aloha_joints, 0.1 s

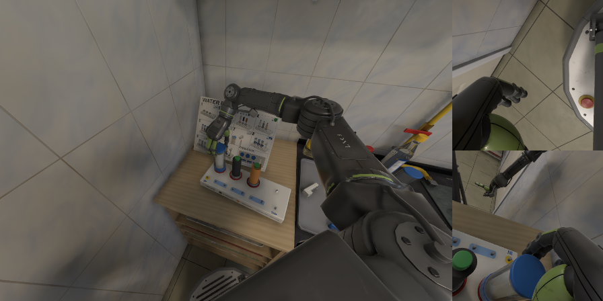R joints 88 38 -94 63 128 -84 -91, 521 -204 998, 0 0 -100, -39 92 0, 59, tips 15 10 125, 24 84 126, 6 84 125, -10 40 66, -22 39 59. L joints 23 28 -122 58 59 -36 102, 28 256 487, -76 -24 -61, -39 -59 71, 96, tips 15 12 123, 21 -106 124, 4 -106 125, -13 -107 122, -28 -104 102. Torso joints 474. Base. Head -25 45. Camera 97 -35 1445, 64 -30 -71, -42 -91 0
[0.406, 0.481, -2.131, 1.007, 1.027, -0.626, 1.783, 1.00, 0.015, 0.012, 0.123, 0.021, -0.106, 0.124, 0.004, -0.106, 0.125, -0.013, -0.107, 0.122, -0.028, -0.104, 0.102, 1.537, 0.666, -1.638, 1.106, 2.234, -1.473, -1.590, 0.62, 0.015, 0.010, 0.125, 0.024, 0.084, 0.126, 0.006, 0.084, 0.125, -0.010, 0.040, 0.066, -0.022, 0.039, 0.059, 0.474, 0.000, 0.000, 0.000, -0.436, 0.785]

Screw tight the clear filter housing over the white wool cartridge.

[0.406, 0.482, -2.131, 1.008, 1.026, -0.626, 1.785, 1.00, 0.015, 0.012, 0.123, 0.021, -0.106, 0.124, 0.004, -0.106, 0.125, -0.013, -0.107, 0.122, -0.028, -0.104, 0.102, 1.531, 0.517, -1.625, 0.904, 2.184, -1.733, -1.917, 0.61, 0.015, 0.009, 0.125, 0.024, 0.084, 0.126, 0.006, 0.084, 0.125, -0.010, 0.041, 0.065, -0.021, 0.039, 0.059, 0.474, 0.000, 0.000, 0.000, -0.434, 0.785]
